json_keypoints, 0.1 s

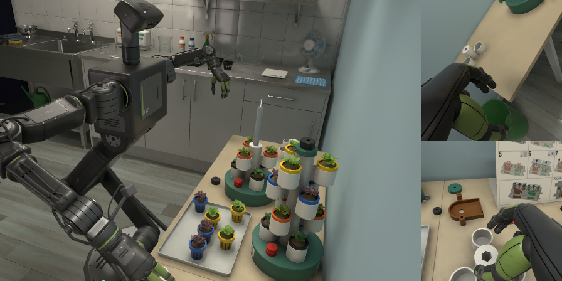R 395 -544 122, 26 46 -85, 87 -49 1, 62, tips 15 8 125, 24 85 126, 7 85 125, -10 40 66, -21 39 59. L 203 537 214, 0 0 -100, -86 50 0, 62, tips 15 -9 125, 24 -85 125, 6 -85 125, -10 -40 66, -21 -39 59. Base. Camera 649 -1027 734, -26 86 -44, 95 32 6
{"right": {"points": [362.8, -599.2, 223.9, 358.9, -524.1, 121.8, 430.2, -564.5, 122.3], "thumb": [15.2, 8.5, 124.6], "index": [23.7, 85.4, 125.6], "middle": [6.6, 85.4, 125.5], "ring": [-9.8, 39.9, 66.0], "little": [-21.1, 39.1, 59.5]}, "left": {"points": [202.2, 536.5, 334.2, 167.5, 557.2, 214.0, 238.0, 516.0, 214.3], "thumb": [15.0, -8.5, 124.5], "index": [23.7, -85.0, 125.4], "middle": [5.9, -85.3, 125.2], "ring": [-9.8, -40.1, 66.2], "little": [-21.0, -39.4, 59.4]}, "base": [0.0, 0.0, 0.000]}

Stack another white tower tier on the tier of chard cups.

{"right": {"points": [363.1, -599.0, 209.8, 359.5, -524.3, 107.4, 430.4, -565.4, 107.8], "thumb": [15.2, 8.6, 124.6], "index": [23.7, 86.0, 125.6], "middle": [6.5, 86.0, 125.5], "ring": [-9.9, 39.8, 66.0], "little": [-21.4, 39.1, 58.8]}, "left": {"points": [202.7, 536.5, 333.4, 167.9, 557.2, 213.2, 238.6, 515.9, 213.5], "thumb": [15.1, -8.0, 124.5], "index": [23.6, -85.8, 125.4], "middle": [5.8, -85.2, 125.2], "ring": [-9.9, -40.0, 65.9], "little": [-20.7, -39.4, 59.4]}, "base": [-0.1, -0.1, 0.000]}
